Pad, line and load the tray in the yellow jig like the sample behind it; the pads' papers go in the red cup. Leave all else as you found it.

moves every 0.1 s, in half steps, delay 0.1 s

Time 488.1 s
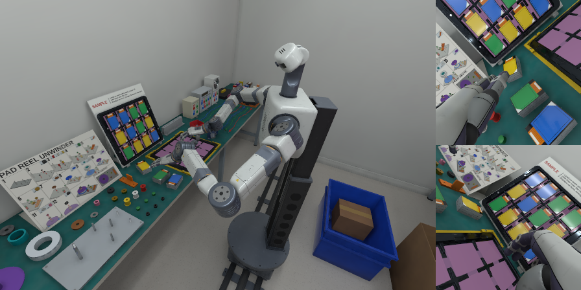C533 R457686537463593505409464481069t515505624i524588626m506589625r490540566l479539560e542626606 L448680455499600500587501450029t556396574i527356597m504347602r482355597l460376584e510635374

R399508514503466472500e425424466 L530482403501494498500
R422506511501474478500 L525486424500494497500
R432506511503478480500 L519486434498496499500
R440508510502480481500 L518488439498496499500
R452504507502484487500 L515492446500496500500
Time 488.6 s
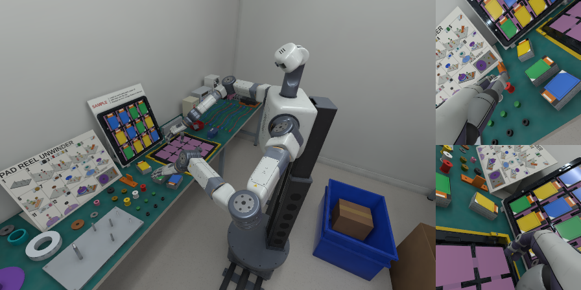C533 R436689540483599500411485457069t515505624i524588626m506589625r490540566l479539560e524608598 L454676434500600500589500455029t556396574i527356597m504347602r482355597l460376584e524627356

R461502508503490490500e456454449 L513492452e525486484
R466500509502492491500e469482462 L514492455500498500500e531472476
R468502506502492491500e479508472 L514492458500498500500e531466476
R468502503500490493500e486528482 L514492458500496500500
R468506503502488491500 L517490450500496500500
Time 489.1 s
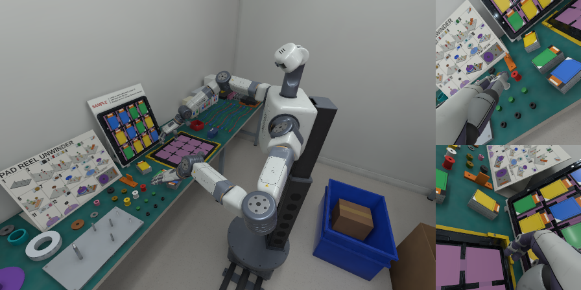C533 R427689542491600501414493449069t515505624i524588626m506589625r490540566l479539560e513598586 L458674423500600500590500457029t556396574i527356597m504347602r482355597l460376584e533620349

R462506504501486488500 L527486418500494500500
R464504505501486488500 L534478388500492500500
R479502502 L536478379500492500500
L534478395500494500500
L526484422500496500500
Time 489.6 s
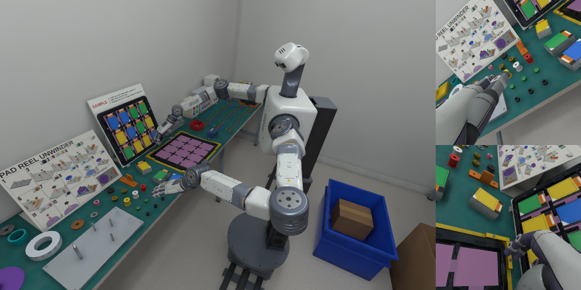C533 R420690542498600501419499441069t515505624i524588626m506589625r490540566l479539560e510610581 L465670398499600500593501462029t556396574i527356597m504347602r482355597l460376584e552603341

R499500502500500500500 L517490448498496499500
L506496475
L500500490
hold
hold
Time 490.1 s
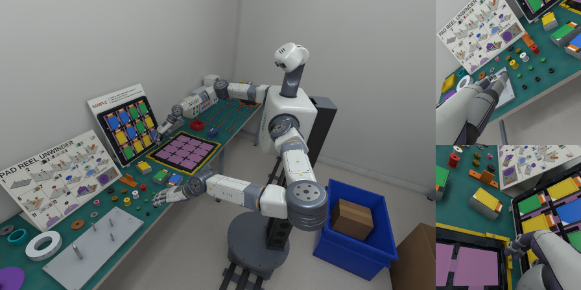C533 R420690542499600501419499441069t515505624i524588626m506589625r490540566l479539560e510610581 L467669392500600500593500464029t556396574i527356597m504347602r482355597l460376584e557599340

hold
B502505504
L500500500 B507518512
B513534522
L496506489503500500500 B518545529
B521550532
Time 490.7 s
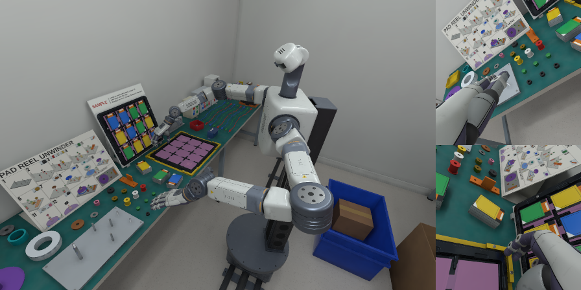C533 R414690528498600500421498438069t515505624i524588626m506589625r490540566l479539560e499610566 L467668379500600499595500468029t556396574i527356597m504347602r482355597l460376584e559599327

B520546530
R501500506 B517537524
B511521515
hold
hold
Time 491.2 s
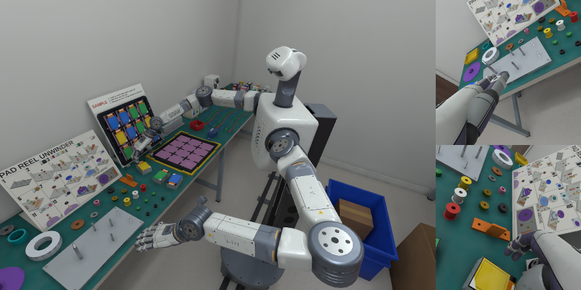C533 R400690493499600501427500432069t515505624i524588626m506589625r490540566l479539560e484610544 L465669350500600501597500475029t556396574i527356597m504347602r482355597l460376584e561599310

hold
hold
hold
hold
hold
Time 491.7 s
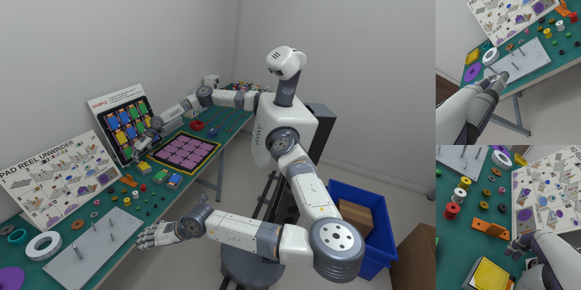C533 R400690495498600501427499432069t515505624i524588626m506589625r490540566l479539560e485610545 L466668351500600500597500475029t556396574i527356597m504347602r482355597l460376584e561599311

hold
R496512505
R490524503
R489532502
R489528502
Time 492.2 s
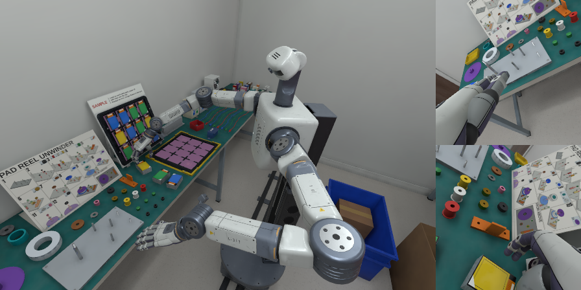C533 R399693495499600500427499432069t515505624i524588626m506589625r490540566l479539560e484613543 L466668351500600500597500475029t556396574i527356597m504347602r482355597l460376584e561599311

R494518505
hold
hold
hold
hold
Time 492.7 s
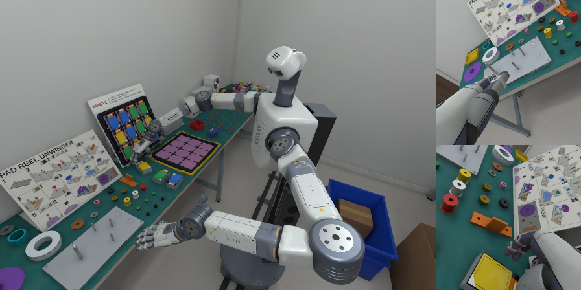C533 R398696496498600500427499432069t515505624i524588626m506589625r490540566l479539560e484615541 L466668351500600500597500475029t556396574i527356597m504347602r482355597l460376584e561599311

R499508502
R499516502
R499524502
R497524500
R498526499
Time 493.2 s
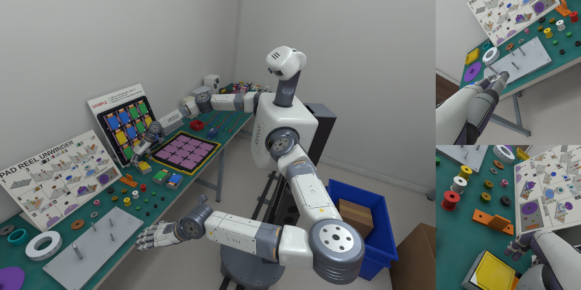C533 R398699496498600501427499432069t515505624i524588626m506589625r490540566l479539560e484617540 L465669351500600500597500475029t556396574i527356597m504347602r482355597l460376584e561599311

R500524500
R500516500
hold
hold
hold
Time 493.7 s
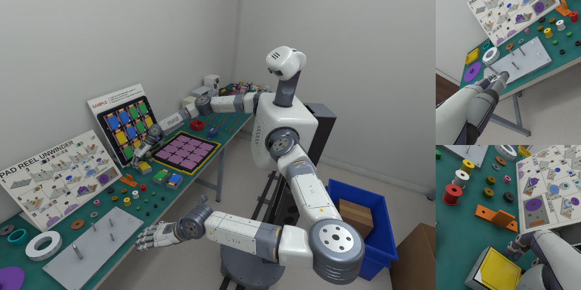C533 R397703496498600501427499432069t515505624i524588626m506589625r490540566l479539560e484621538 L465669351500600500597500475029t556396574i527356597m504347602r482355597l460376584e561599311

Rt500506500i500496500m500495500
R500500500
Rt500506500i500496500m500495500
Rt500505500i500496500m500495500
Rt500504500i500496500m500495500
Rt500504500i500495500m500495500
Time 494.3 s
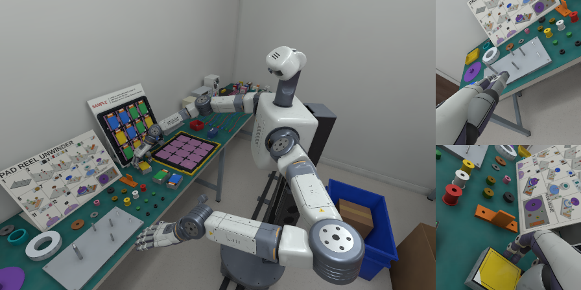C533 R397703496498600501427499432056t515511624i524583626m506583625r490540566l479539560e484621538 L465669351500600500597500476029t556396574i527356597m504347602r482355597l460376584e561599311

Rt501500500i500500499m500499500
Rt500505500i500499500m500498500r500500499l500500499
Rt500507500m500498499r500500497l500500497
Ri500498500m500497499
R503490502500498500500i500497500r500500497
R512474507500496500500r500500497l501501498
R532462521500492500500l501501498e516458555
